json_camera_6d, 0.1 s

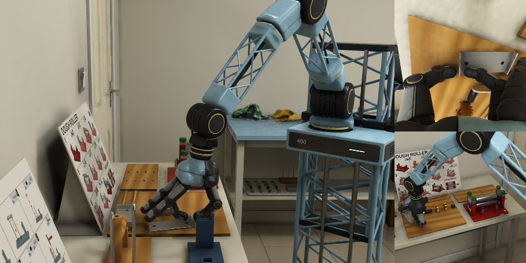R -19 240 1371, -16 97 18, -95 -10 -31, 14, tips 0 -20 158, 30 123 158, 0 18 160, -30 123 159. Base. Camera 1404, 2 -98 -21
{"arm": {"position": [-0.019, 0.240, 1.371], "rotation": [0.282, 0.217, -0.935, -0.946, -0.097, -0.308], "gripper": 0.014, "thumb": [0.000, -0.020, 0.158], "index": [0.030, 0.123, 0.158], "middle": [0.000, 0.018, 0.160], "ring": [-0.030, 0.123, 0.159]}, "base": [0.000, 0.000, 0.000]}

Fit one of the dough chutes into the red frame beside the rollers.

{"arm": {"position": [-0.018, 0.240, 1.371], "rotation": [0.282, 0.217, -0.935, -0.946, -0.097, -0.308], "gripper": 0.012, "thumb": [0.000, -0.018, 0.158], "index": [0.030, 0.124, 0.157], "middle": [0.000, 0.017, 0.160], "ring": [-0.030, 0.126, 0.156]}, "base": [0.000, 0.000, 0.000]}
